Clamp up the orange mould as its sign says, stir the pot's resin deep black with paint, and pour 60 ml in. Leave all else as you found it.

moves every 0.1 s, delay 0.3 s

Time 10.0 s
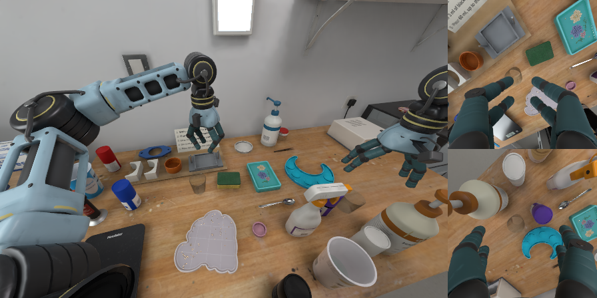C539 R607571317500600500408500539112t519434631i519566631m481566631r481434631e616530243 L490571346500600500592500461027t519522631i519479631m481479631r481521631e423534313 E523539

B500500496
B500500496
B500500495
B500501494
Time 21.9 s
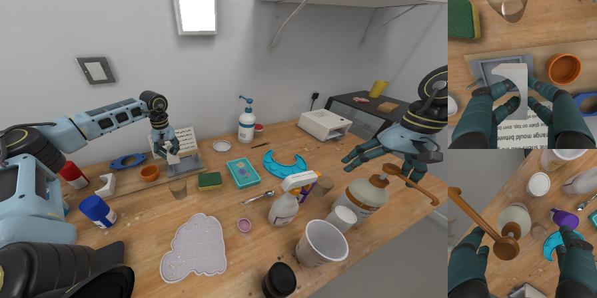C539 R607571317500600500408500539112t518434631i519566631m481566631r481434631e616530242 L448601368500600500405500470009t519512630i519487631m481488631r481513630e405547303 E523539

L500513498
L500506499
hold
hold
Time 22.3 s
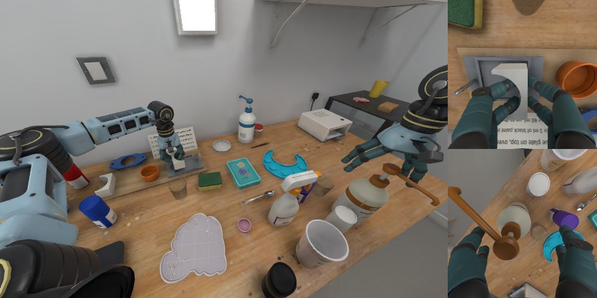C539 R607571317500600500408500539112t518434631i519566631m481566631r481434631e616530242 L450610369500600500408500462009t519512630i519487631m481488631r481513630e407548305 E523539

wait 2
L501499498500501500500
L502500498500503500500
L502502499
L501504499
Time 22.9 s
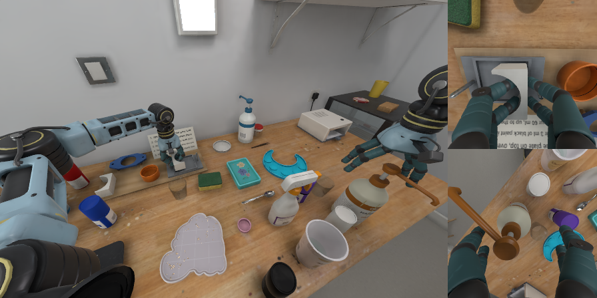C539 R607571317500600500408500539112t518434631i519566631m481566631r481434631e616530242 L450611369500600500408500462009t519512630i519487631m481488631r481513630e407549305 E523539

L500505499
L500505499
L500504499
L500502500
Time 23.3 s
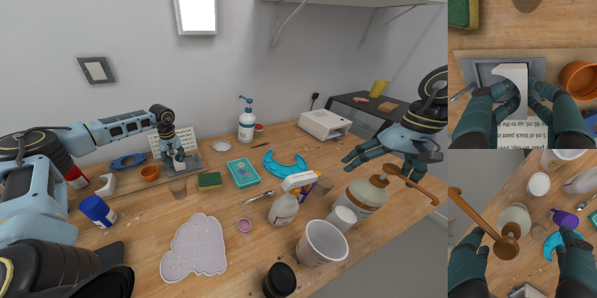C539 R607571317500600500408500539112t518434631i519566631m481566631r481434631e616530242 L450612369500600500407500464009t519512630i519487631m481488631r481513630e407549305 E523539

L500501499
L500500497i500531481
L500500497
L499500498
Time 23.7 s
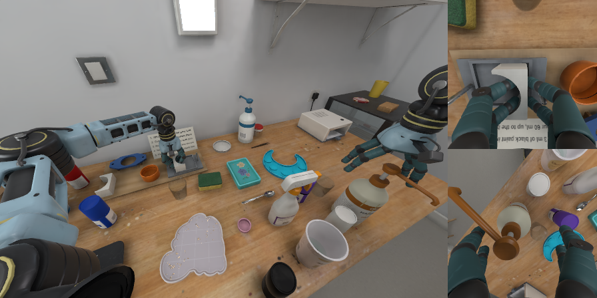C539 R607571317500600500408500539112t518434631i519566631m481566631r481434631e616530242 L450614369500600500407500464009t519512630i519487631m481488631r481513630e407550305 E523539

L499500499
L498500499
hold
L499500499
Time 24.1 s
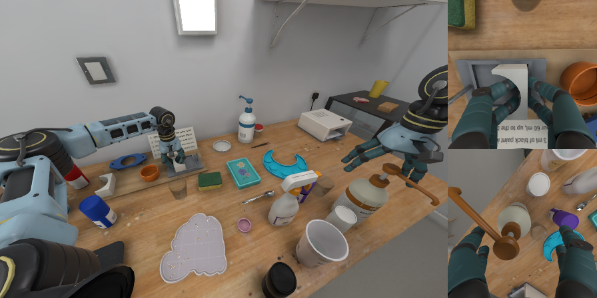C539 R607571317500600500408500539112t518434631i519566631m481566631r481434631e616530242 L450614368500600500407500464009t519512630i519487631m481488631r481513630e407550305 E523539

hold
L500500499
hold
hold
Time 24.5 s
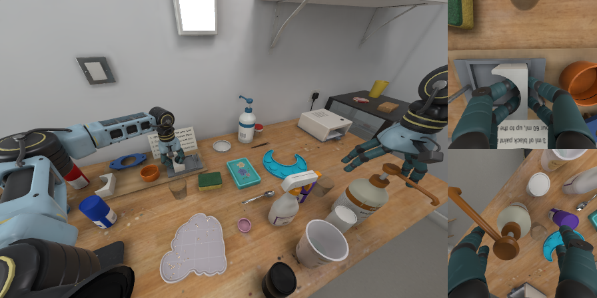C539 R607571317500600500408500539112t518434631i519566631m481566631r481434631e616530242 L449614368500600500407500464009t519512630i519487631m481488631r481513630e406550305 E523539

hold
hold
L499500498
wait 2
L500500499
hold
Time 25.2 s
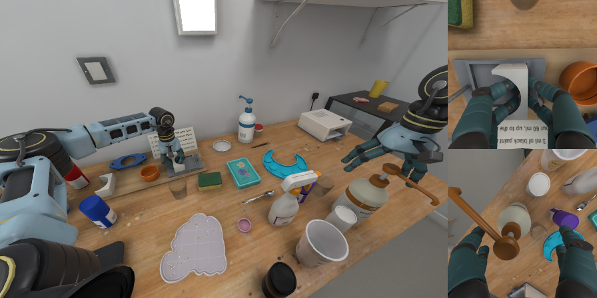C539 R607571317500600500408500539112t518434631i519566631m481566631r481434631e616530242 L449615368500600500407500464009t519512630i519487631m481488631r481513630e406550305 E523539

hold
Lt500491496i500517492m500516492r500485493
Lt500499500i500499500m500499500r500499500
Lt500502500i500498500m500498500r500502500
Lt500504500i500496500m500496500r500504500
Lt500508500i500493500m500493500r500508500
Lt500508500i500493500m500492500r500508500
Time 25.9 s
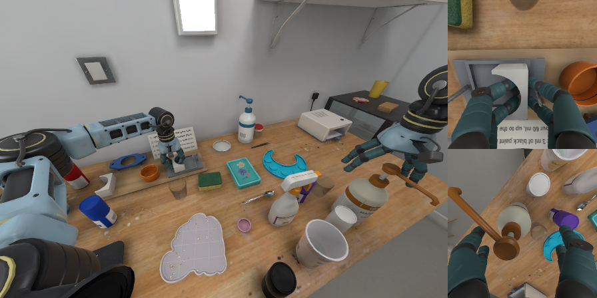C539 R607571317500600500408500539112t518434631i519566631m481566631r481434631e616530243 L449615368500600500407500464011t519513631i519485631m481486631r481514631e406550305 E523539

Lt500505500i500495500m500494500r500504500
Li500498500m500498500
L500495499
R501497499 L500488499
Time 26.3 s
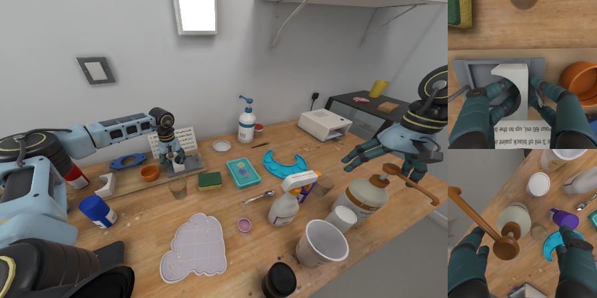C539 R607571317500600500408500539112t518434631i519566631m481566631r481434631e616530242 L449615368500600500407500464026t519521631i519479631m481480631r481521631e406550305 E523539

R502494499 L497478497
R504491499 L492467495
R504489499 L479466489
R505487499 L463477482
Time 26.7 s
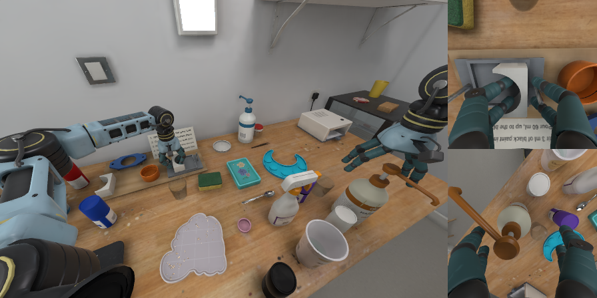C539 R607571317500600499408500539112t518434631i519566631m481566631r481434631e616530242 L449613368500600500407500464027t519522631i519478631m481479631r481522631e406550305 E523539

R504484499 L449489477499499500500
R502480499 L443496474
R501477499 L441498473
R501476499 L441499472
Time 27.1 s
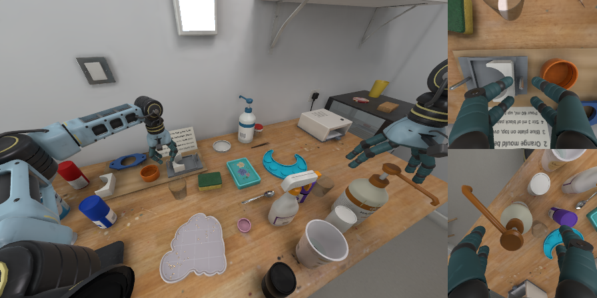C539 R608567318500600500408500539112t518434631i519566631m481566631r481434631e615529243 L441603364500600501407501464027t519522631i519478631m481479631r481522631e401549300 E523539

R501476499 L441498473500499501500
R500476499 L441498472
R500476499 L441498473e487512464
R500476498 L441499472499499501500e490515467
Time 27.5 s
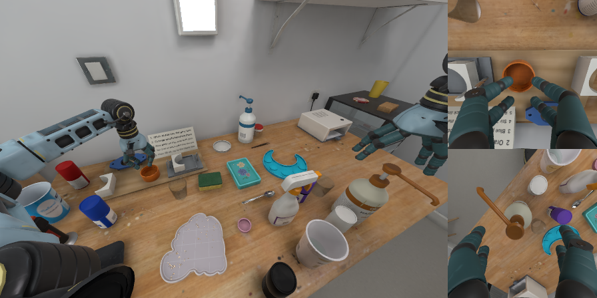C539 R609559318500600499408500539112t518434631i519566631m481566631r481434631e614526244 L421602356501600500407501463027t519522631i519478631m481479631r481522631e392552286 E523539

R501479498 L447502475e493513473
R501483499 L457507479
R501490499 L471511486
R501495499 L485511492
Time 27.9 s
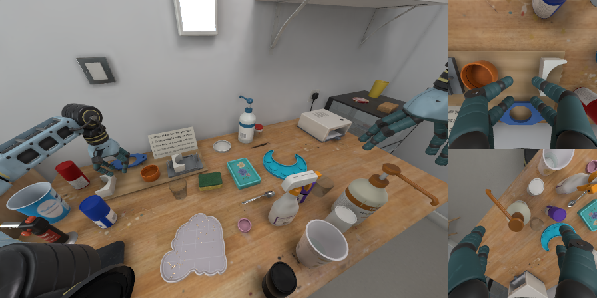C539 R609551318500600500408500539112t518434631i519566631m481566631r481434631e611523246 L400602347500600500407500462027t519522631i519478631m481479631r481522631e386557273 E523539

L495508497
hold
hold
hold
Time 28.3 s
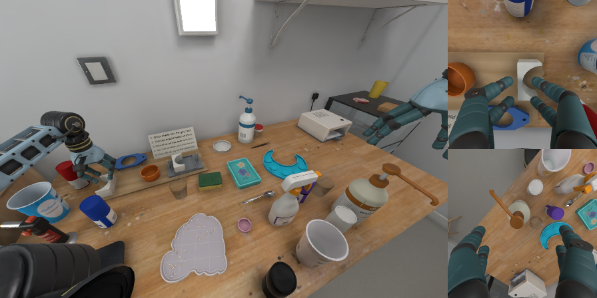C539 R609548318500600500408500539112t518434631i519566631m481566631r481434631e609521247 L391606342500600500407500462027t519522631i519478631m481479631r481522631e385559266 E523539

hold
hold
R501500498
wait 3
L501503499
L502508499
L503514499
L502517499
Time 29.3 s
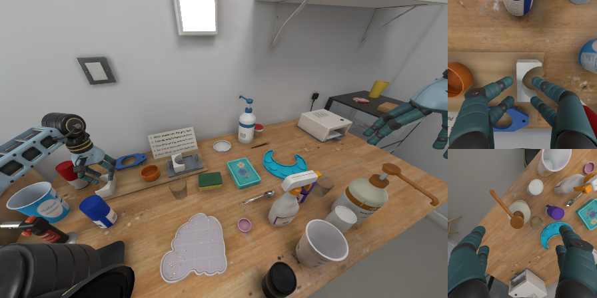C539 R609548318500600500408500539112t518434631i519566631m481566631r481434631e609521247 L390606342500600500407500462027t519522631i519478631m481479631r481522631e385559266 E523539

L502519499
L501517499
L501514499
L500509499
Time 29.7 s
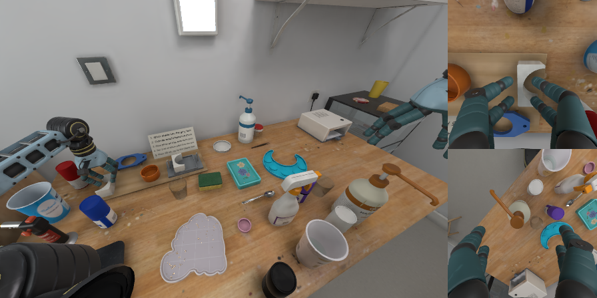C539 R609548318500600500408500539112t518434631i519566631m481566631r481434631e609521247 L391611342500600499407499462027t519522631i519478631m481479631r481522631e385559266 E523539

L500505499
hold
hold
hold
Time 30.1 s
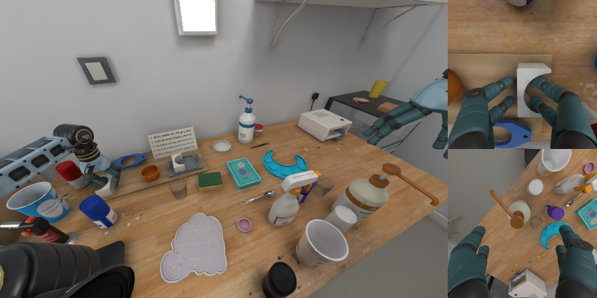C539 R609548318500600500408500539112t518434631i519566631m481566631r481434631e609521247 L391616342500600500408500462027t519522631i519478631m481479631r481522631e385559266 E523539

Lt500496501i500505500m500505500r500496501
hold
Lt500496500i500505500m500505500r500496500
Lt500494500i500505500m500505500r500495500
Lt500494500i500505500m500505500r500494500
